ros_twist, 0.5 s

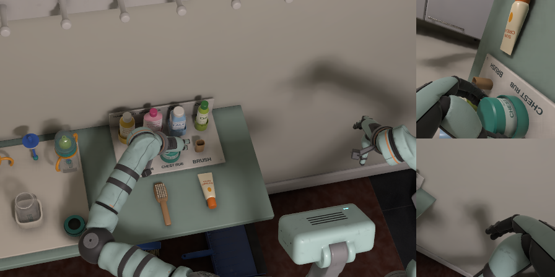R 464 -134 361, 0 0 -100, 100 0 0, 81, tips 13 -10 103, 18 89 104, 3 90 105. L 596 317 42, 40 10 -91, -22 97 1, 52, tips 13 -7 105, 18 -71 105, 3 -70 105. Base. Camera -267 387 1682, 48 -10 -87, 0 -99 11

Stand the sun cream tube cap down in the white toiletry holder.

right_twist: {linear: {x: 0.000, y: 0.000, z: 0.000}, angular: {x: 0.00, y: 0.00, z: 0.00}}
right_gripper: {position: 0.081}
right_thumb: {thumb_x: 0.000, thumb_y: 0.000, thumb_z: 0.000}
right_index: {index_x: 0.000, index_y: 0.000, index_z: 0.000}
right_middle: {middle_x: 0.000, middle_y: 0.000, middle_z: 0.000}
left_twist: {linear: {x: -0.043, y: -0.029, z: 0.050}, angular: {x: -0.11, y: 0.42, z: 0.00}}
left_gripper: {position: 0.065}
left_thumb: {thumb_x: 0.000, thumb_y: 0.013, thumb_z: 0.000}
left_index: {index_x: 0.000, index_y: -0.010, index_z: 0.000}
left_middle: {middle_x: 0.000, middle_y: -0.014, middle_z: 0.000}
cmd_vel: {linear: {x: 0.000, y: 0.000}, angular: {z: 0.000}}
